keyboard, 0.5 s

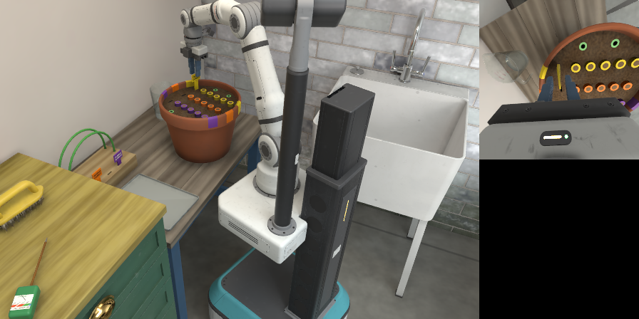R -173 755 1571, 0 100 0, 74 1 -67, 24. Base. Camera 1046, 1 61 79, 100 -1 0

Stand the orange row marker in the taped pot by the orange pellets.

> a56 r7 s73 q3
